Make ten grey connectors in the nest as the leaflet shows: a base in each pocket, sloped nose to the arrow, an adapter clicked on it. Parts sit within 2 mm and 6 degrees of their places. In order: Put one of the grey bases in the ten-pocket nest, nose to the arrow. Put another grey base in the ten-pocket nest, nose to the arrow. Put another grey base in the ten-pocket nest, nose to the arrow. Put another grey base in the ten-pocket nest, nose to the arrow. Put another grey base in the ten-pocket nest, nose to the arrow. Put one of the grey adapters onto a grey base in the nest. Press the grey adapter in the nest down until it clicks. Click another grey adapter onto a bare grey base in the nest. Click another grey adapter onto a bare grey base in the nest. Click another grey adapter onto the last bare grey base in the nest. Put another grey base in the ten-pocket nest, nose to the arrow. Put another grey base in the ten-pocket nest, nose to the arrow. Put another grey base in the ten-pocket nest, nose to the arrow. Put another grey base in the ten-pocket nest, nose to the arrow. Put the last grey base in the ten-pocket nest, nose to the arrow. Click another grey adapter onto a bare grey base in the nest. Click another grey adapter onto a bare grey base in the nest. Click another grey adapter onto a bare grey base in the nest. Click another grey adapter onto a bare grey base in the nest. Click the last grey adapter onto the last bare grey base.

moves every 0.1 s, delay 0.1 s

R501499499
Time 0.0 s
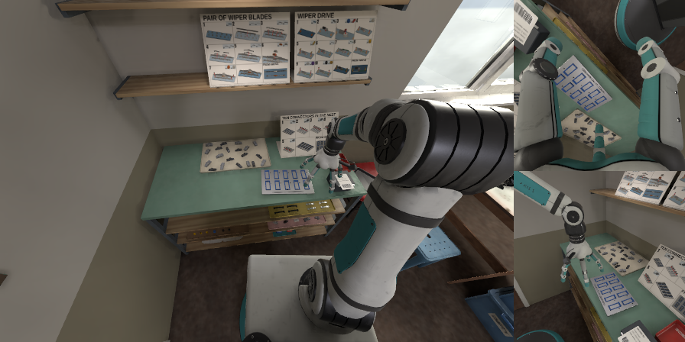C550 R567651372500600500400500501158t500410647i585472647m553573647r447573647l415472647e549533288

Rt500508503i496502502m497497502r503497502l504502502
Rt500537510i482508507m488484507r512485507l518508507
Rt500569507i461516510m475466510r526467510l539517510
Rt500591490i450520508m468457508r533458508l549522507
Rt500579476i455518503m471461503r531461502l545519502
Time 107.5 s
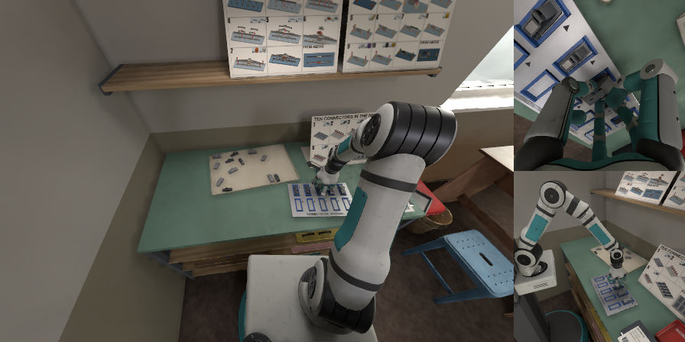C550 R580683380501600510600499503018t500480647i525492608m509513647r491513647l475491608e559545309

R500503499
hold
hold
hold
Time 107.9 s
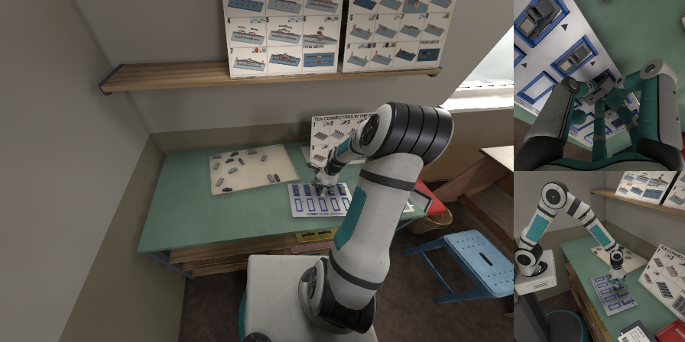C550 R580685380501600510600499503018t500480647i525492608m509513647r491513647l475491608e559546310

R500503499
R500507499
R500508500
R500507500
R500506499
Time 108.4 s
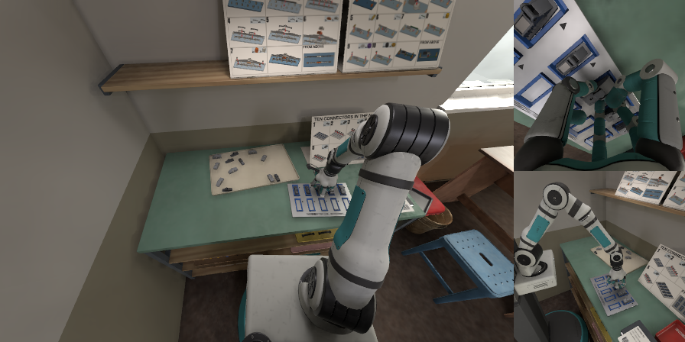C550 R580688380501600510600499503018t500480647i525492608m509513647r491513647l475491608e559547311

hold
R500502499t500502499m502500501r499500499
R500500499t500503499m503500501r498499498
Rt500504498m504499501r497499498
Rt500506497r497497497
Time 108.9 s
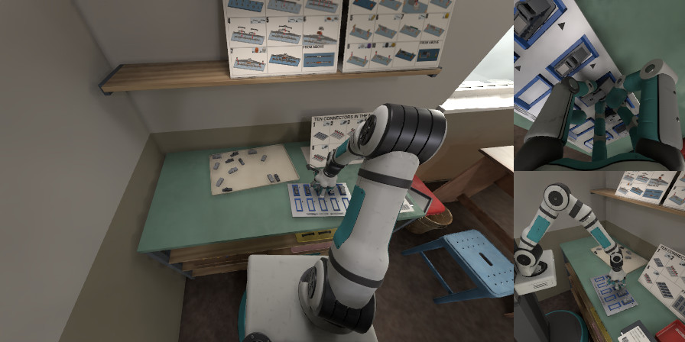C550 R580689380501600510600499503020t500480647i525492608m509514647r491514647l475491608e560548312

Rt500507497m502496500r498496498
R501499499t500508497m500495498r499494499
hold
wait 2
Rt500487499m505507500r495507499
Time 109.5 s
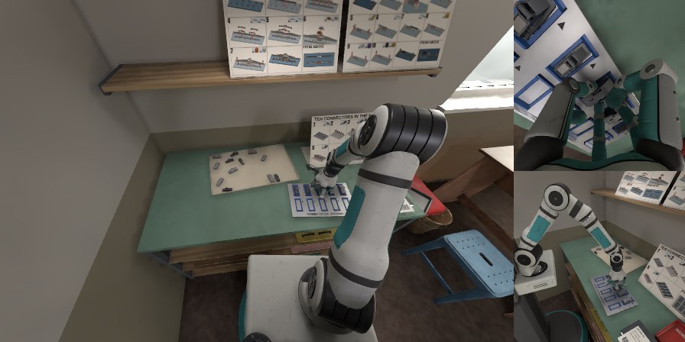C550 R580689380501600510600499503021t500481647i525492608m511515648r489514647l475491608e560548312

Rt500489497
Rt500489497m505507499
Rt500496500m503505500r496506501
Rt500501502m501502500r499502501
